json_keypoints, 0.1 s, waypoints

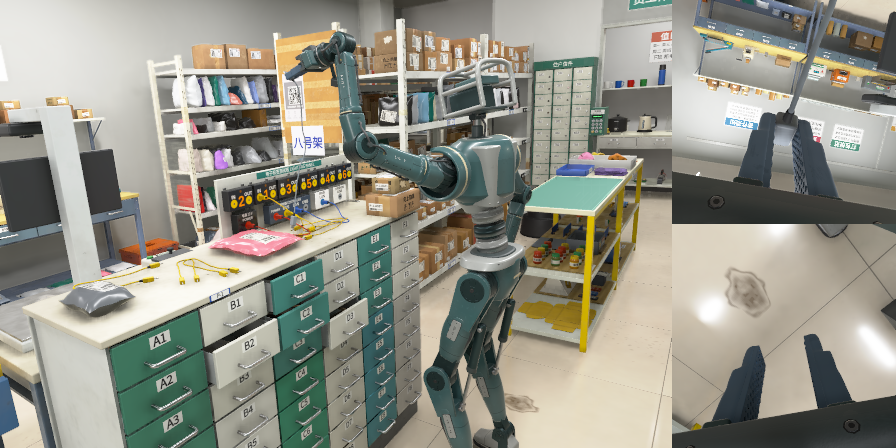R 93 -379 584, -1 -1 -100, 44 90 -1, 34. L 408 511 1601, 93 13 -35, -13 99 0, 16. Base. Camera -765 1650 1515, 65 -72 -24, -75 -66 -6
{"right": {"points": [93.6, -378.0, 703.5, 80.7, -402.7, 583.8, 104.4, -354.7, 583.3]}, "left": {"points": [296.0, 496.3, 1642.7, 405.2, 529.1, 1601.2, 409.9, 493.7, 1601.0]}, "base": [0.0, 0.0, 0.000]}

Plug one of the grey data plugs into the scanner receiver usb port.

{"right": {"points": [93.6, -378.6, 703.3, 81.3, -402.8, 583.4, 104.8, -354.7, 583.3]}, "left": {"points": [295.9, 498.0, 1643.5, 405.7, 522.2, 1600.4, 408.2, 502.0, 1600.3]}, "base": [3.0, -13.1, 0.003]}
